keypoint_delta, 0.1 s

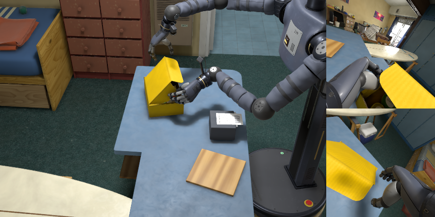R -18 1047 1699, 27 96 4, -95 27 -13, 70, tips 15 4 124, 21 90 125, 4 89 126, -12 90 121, -28 92 108. L 20 1118 1464, -87 45 18, 23 7 97, 0, tips 15 -41 124, 21 -54 126, 5 -53 125, -12 -44 119, -27 -50 110. Base. Camera 1236, -1 63 77, 100 2 0

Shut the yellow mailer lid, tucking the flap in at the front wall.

R504503474494503500502498501t500500500i500501500m500500500r500500500l500499501 L497505501505505503504505504t502461478i497532482m500506497r500500500l500499500 B500500500
